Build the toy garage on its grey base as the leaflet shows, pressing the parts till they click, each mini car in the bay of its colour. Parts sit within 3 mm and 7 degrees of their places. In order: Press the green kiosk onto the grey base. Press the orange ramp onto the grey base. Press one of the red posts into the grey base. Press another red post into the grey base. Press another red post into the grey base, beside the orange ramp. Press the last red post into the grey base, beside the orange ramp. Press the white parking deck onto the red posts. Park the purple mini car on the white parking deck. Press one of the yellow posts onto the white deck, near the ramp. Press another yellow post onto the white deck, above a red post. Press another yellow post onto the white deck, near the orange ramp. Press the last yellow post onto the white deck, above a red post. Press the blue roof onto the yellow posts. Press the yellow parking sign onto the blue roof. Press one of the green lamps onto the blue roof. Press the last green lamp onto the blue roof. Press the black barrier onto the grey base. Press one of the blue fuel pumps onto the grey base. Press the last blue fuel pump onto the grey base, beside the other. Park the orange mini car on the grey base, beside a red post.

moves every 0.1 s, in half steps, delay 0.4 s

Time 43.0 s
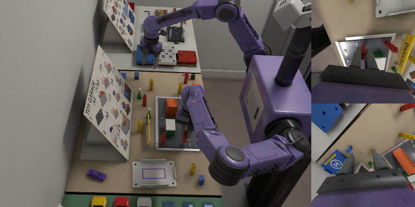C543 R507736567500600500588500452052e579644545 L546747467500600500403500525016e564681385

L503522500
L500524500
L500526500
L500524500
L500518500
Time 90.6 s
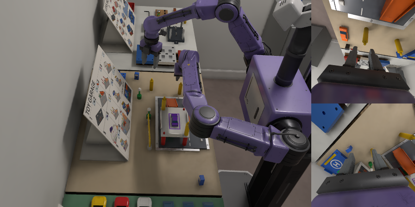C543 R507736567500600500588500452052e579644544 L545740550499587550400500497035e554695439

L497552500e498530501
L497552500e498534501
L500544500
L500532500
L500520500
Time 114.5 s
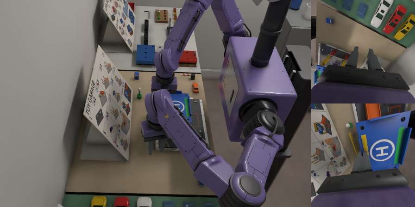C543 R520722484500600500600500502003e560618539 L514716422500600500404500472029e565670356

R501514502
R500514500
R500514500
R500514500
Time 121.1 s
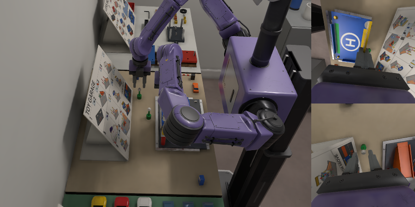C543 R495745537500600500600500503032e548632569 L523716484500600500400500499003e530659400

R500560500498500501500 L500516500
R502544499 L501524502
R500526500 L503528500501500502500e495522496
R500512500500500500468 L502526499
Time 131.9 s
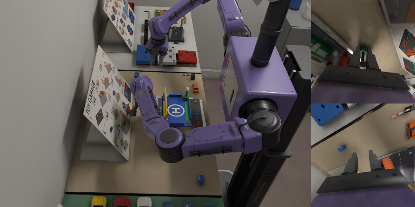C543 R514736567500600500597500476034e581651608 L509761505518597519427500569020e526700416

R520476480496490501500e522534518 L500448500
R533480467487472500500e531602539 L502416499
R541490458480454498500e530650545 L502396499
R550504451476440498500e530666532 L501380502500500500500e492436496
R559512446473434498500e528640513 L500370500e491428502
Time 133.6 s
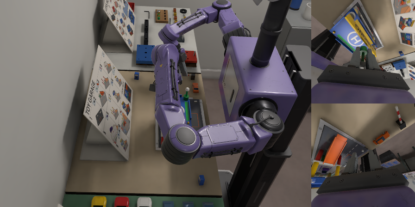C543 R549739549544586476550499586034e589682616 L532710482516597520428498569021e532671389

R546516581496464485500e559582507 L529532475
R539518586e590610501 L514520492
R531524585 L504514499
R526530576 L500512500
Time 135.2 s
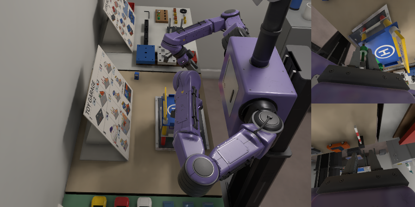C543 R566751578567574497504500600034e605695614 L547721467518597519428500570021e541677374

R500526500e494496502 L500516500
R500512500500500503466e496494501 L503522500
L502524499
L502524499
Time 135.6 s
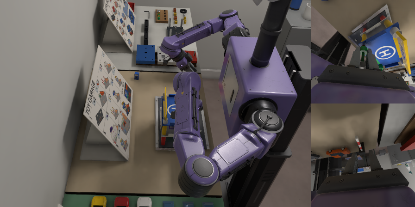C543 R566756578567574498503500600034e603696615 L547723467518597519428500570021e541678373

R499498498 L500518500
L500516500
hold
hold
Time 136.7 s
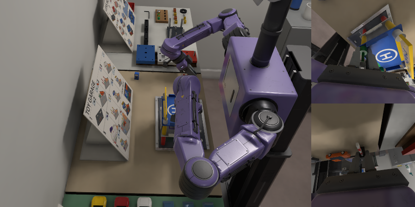C543 R566759578566575498503500600015e602695615 L547726467518597519428499569021e541680373

R497476487 L500508500499500498513
R497456467 L500500500
R499452430 L500498500
R502462395500498497500 L499488498
R502474372499496498500 L499470498e498490501
R499484366 L492446493500498500500
R497492363498498501500 L468428479498488501500
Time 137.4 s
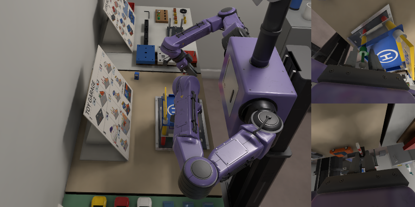C543 R565754575566575498503500600015e601693615 L547727467518597519428500569034e541680373

R499496369497498502500 L440426463495474504500
R500504393 L413452444492462506500
R501512423 L393484431491454507500e537490466
R500516457497502500500 L383510424489448506500e532508470
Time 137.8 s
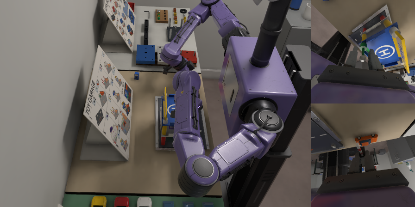C543 R566749551567574501500498600015e577674613 L546720466518597519427500569034e541678373

R499518483 L381520423487448505500e523512477
R498514497 L380526421487448505500e515510486
R500512500 L383528421485448504500e505510494
L383530421485448504500
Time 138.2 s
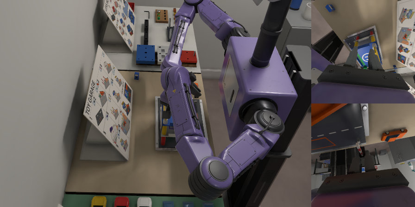C543 R566750532567574502498499600015e552666599 L527712454509598517410500544034e549672366

L383528421487448503500
L384528423486450501500
L391528425486452501500e476504521
L409526439488458501500e476506521
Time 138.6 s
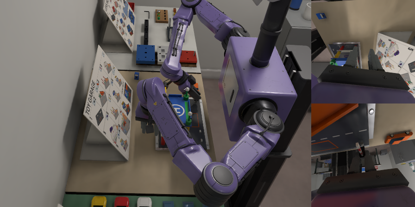C543 R566752532567574501499500600015e551667599 L507716441503599511401501516034e550673364

L433520453491468502500e481506518
L462512474494482502500
hold
hold
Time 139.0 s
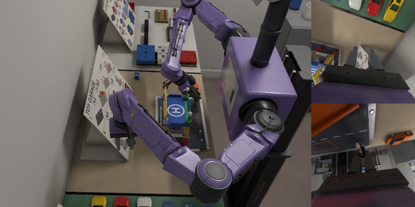C543 R566753532567574501499500600015e551667599 L486721426501600503401501484034e547673367

hold
L500500500500500500500
hold
hold
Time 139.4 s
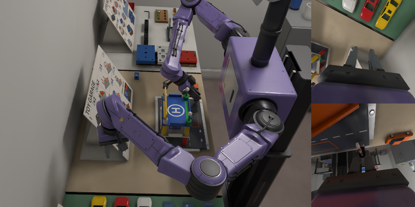C543 R566753532567574501499500600015e551667599 L479723422500600500404500473034e545674370

hold
R501500502
hold
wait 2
R502502503
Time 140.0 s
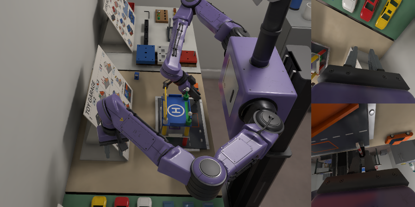C543 R566753532567574501499500600015e551667599 L479723422500600500404500473034e545674370

R504506505498500501500
R502508503
R501510502
R500514500
R500520500
R500522500
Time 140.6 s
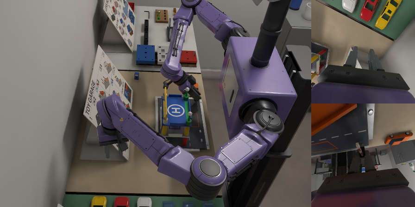C543 R566753532567574501499500600015e552668599 L479723422500600500404500473034e545674370

R501528502
R503526500
hold
hold
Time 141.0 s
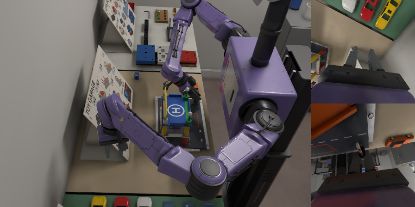C543 R566755532567575501498500600015e551668599 L479723422500600500404500473034e545674370

hold
R501508502498500501513
R501500502 L498500501
R501498502
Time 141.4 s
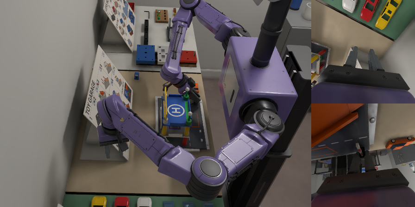C543 R566757532567574501498500600015e550669598 L479723421500600500404500473034e545674370

R503488500
R503468500e516490511
R498442501e525478513
R482412509501500504500e543462522
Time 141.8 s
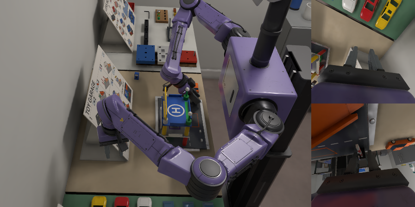C543 R566757532567574501498500600028e550670599 L479723422500600500404500473034e545674370

R463398521502502509506
R427416539500504520500
R396448556501506530500
R375476567501508534500
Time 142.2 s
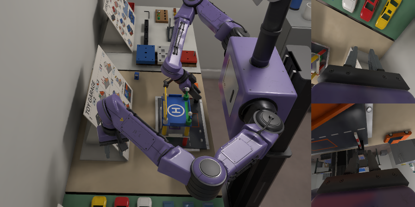C543 R565747533566575501499501600028e555665602 L479723422500600500404500473034e545674370

R369488572503508536500
R367494573503508536500
R367494573504508538500e516514511
R365494575504508538500e508512507
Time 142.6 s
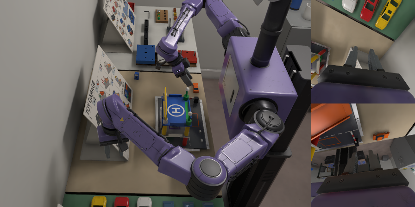C543 R551735540554584498502501600034e565661606 L479723422500600500404500473034e545674370

R364494576505508539500e500510503
R364496576505506539500e490506497
R367502573505508539500e486506495
R384530565504506535500e479512493
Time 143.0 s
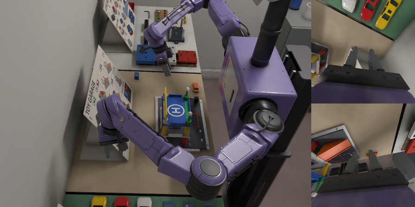C543 R523734556531595497508501600034e570664609 L479723422500600500404500473034e545674370

R407562553505506529500e478520494
R442578533e479524496
R471572515
R491552505501500504500
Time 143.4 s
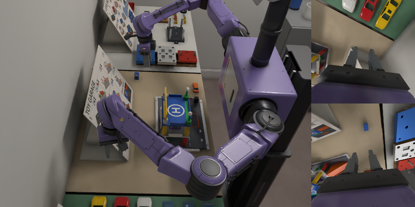C543 R501734568510599498512501599034e568664609 L479723422500600500404500473034e545674370

R498532501
R500516500
R500510500
R500506500
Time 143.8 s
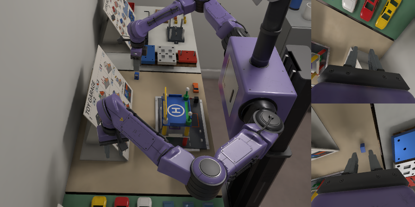C543 R491747573501600500514500599034e564668607 L479723422500600500404500473034e545674370

hold
hold
hold
R500518500500502500500
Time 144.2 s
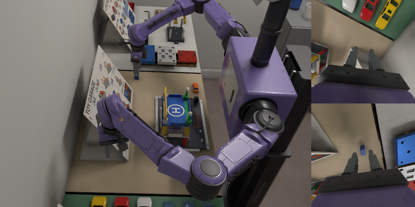C543 R491751573500600500514500599034e563669607 L479723422500600500404500473034e545674370

R499534498
R499544498500502500500
R499540498
R500526500
R501514502501500502466
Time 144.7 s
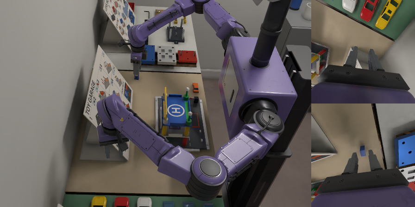C543 R491753573500600500515500599034e563669607 L479723422500600500404500473034e545674370

R500502500
hold
R500498500
hold
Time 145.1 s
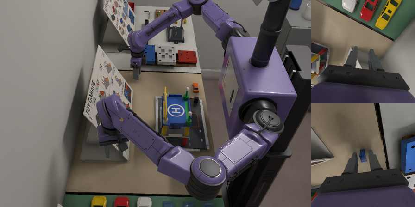C543 R491759573500600500515500599031e561671606 L479723422500600500404500473034e545674370

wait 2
R500486500
R500476500
R500478500
hold
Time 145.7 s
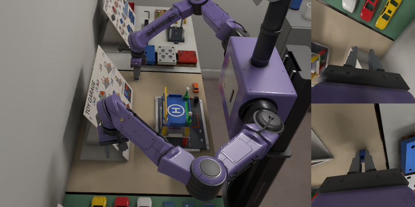C543 R491759573500600500515500599015e561671606 L479723422500600500404500473034e545674370

hold
hold
hold
B493500500
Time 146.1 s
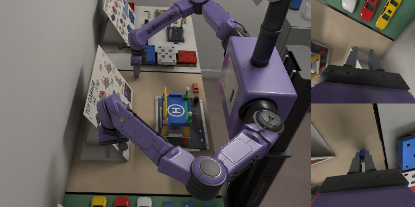C543 R491756573500600500515500599015e562670606 L479723422500600500404500473034e545674370

B480500500
R504498499498500501500 B466500500
B454500499
B446500499
B441500499
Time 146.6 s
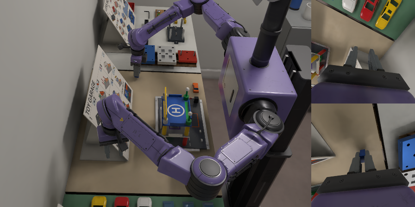C543 R492757573500600500515500599015e565670606 L480724422500600500404500473034e549674370

B440500499
B442500499
B449500499
B458500499
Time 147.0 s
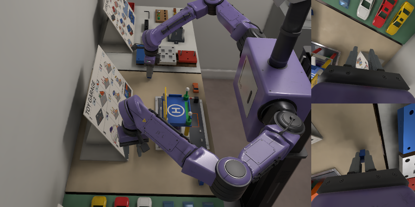C543 R514756573500600500516500599015e588670607 L502723422500600500404500473034e571674370

B470500500
B485500500
hold
hold
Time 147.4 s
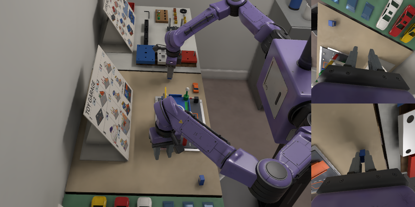C543 R536756573499600500516500599015e606670607 L524723422500600500404500473034e588674370

hold
R503498500
hold
hold
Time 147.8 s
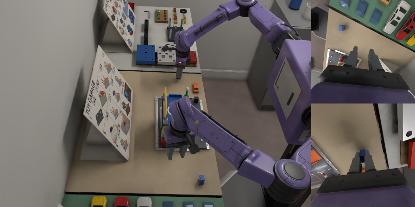C543 R544756574499600500516500599015e615670607 L531723422500600500404500473034e596674370

hold
hold
hold
hold
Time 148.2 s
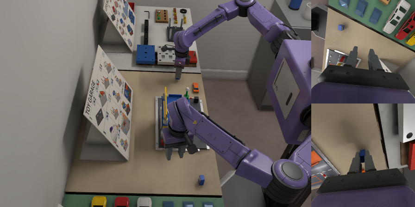C543 R544756574499600500516500599015e614670607 L531723422500600500404500473034e596674370

R508478491 L517496499500502500500
R517460476500504500500 L533496500500504500500
R538454448500524500500 L558516500500508500500
R558466419500544500500 L576542499500512500500
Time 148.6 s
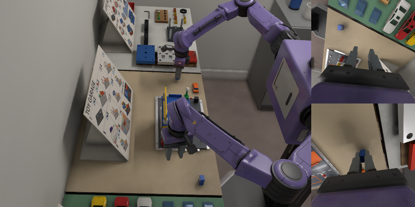C543 R543756574500600500516500599015e614670607 L531723422500600500404500473034e596674370

R567480397499556498500 L588566500500516500500
R568488386499558498500e482472484 L590576498500516500500e549536462
R563494380500558497500e462468471 L583580499500514497500
R557496375499558498500e447458455 L571578500500512497500
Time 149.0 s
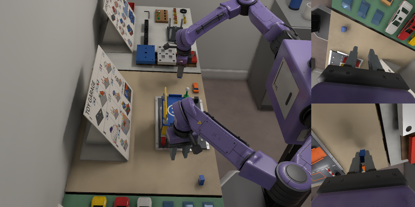C543 R548750567499600500525500597015e617667608 L538725422500600500403500477034e602675365

R546496370499560498500e432448436 L548570500
R536498368499560498500e423448418 L527558499500504500500
R527500365499560498500 L510540500
R518504364497560500500 L503526500
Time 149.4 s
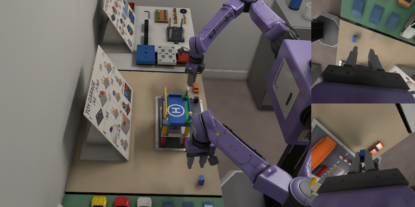C543 R559747549499600501555500584015e614663605 L553737422499600500401499485034e608680359

R507504363497558500500 L500514500
R497506363497558500500e438478371 L500510500
R489506366497558500500e447490374
R484510375497556500500e461498381
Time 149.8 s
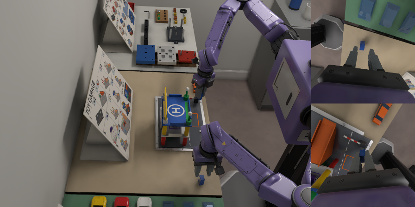C543 R566747524499600501583500556015e600653590 L559749422500600500401500489034e612684357

R485514403497540500500e472504405
R490520432497524500500e481512434
R495520464e487514464
R498518484e492512483
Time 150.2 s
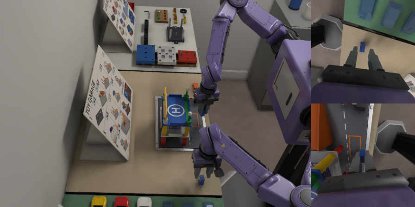C543 R567748499500600501598500521015e588647566 L560751422500600500401500489034e611684358

R500514497498500501500e496506495
R500510500e497504500
hold
hold
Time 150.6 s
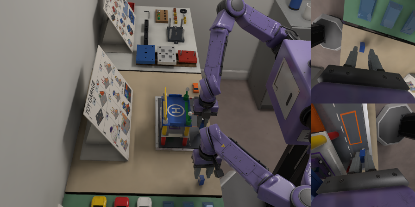C543 R564752485501600500600499501015e584649551 L559751422500600500401500489034e611684358

hold
R501502502 L504504499500496500500
R502506503 L507508499500492500500
R504508502 L506520498
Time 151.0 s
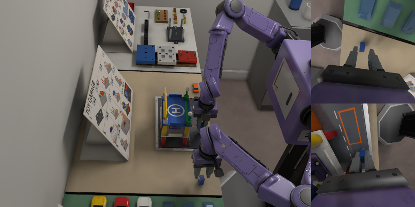C543 R564753485500600500600500502015e583650551 L559751422500600500401500489034e611684358

R503508500498500501500 L502530499
R500514500 L500538500
R498520501 L501538502
R500524500 L500526500
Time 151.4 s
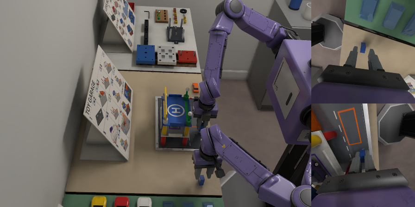C543 R565754485500600500600500501015e583650551 L560752422500600500401500486034e612684357

R500528500 L500514500500500500466
R500530500
L497502500
hold
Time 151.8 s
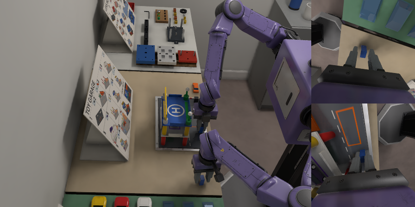C543 R565756485500600500600500502015e583651550 L560759422500600500401500485034e611686358

hold
hold
hold
hold
